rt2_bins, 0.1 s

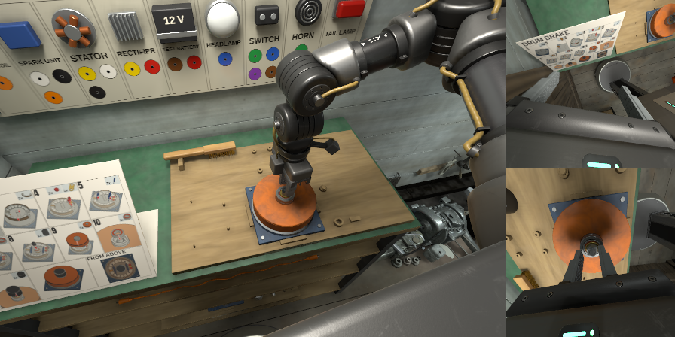R 440 -216 129, 0 0 -100, -100 0 0, 28. L 373 342 496, 16 -15 -97, -55 -84 4, 110. Base. Head -18 50. Camera 124 -24 632, 61 -20 -77, -31 -95 0

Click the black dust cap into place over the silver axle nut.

0 140 120 130 128 128 130 190 128 128 128 128 128 128 0 128 128 128 128 128
